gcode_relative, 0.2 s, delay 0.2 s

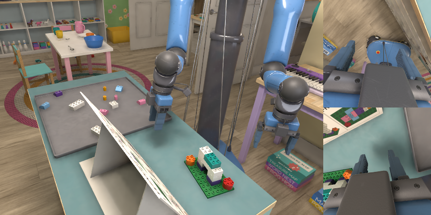R 546 -178 905, 9 -12 -99, -80 -60 0, 47. L 491 228 866, 0 0 -100, 0 -100 0, 94. Base. Camera 1198 21 1394, -82 -23 -53, -29 96 4

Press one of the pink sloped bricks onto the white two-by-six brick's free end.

T1 G91 G1 X-8.8 Y-19.0 Z-1.2 A0.5 B-0.6 C-8.1 S47.4
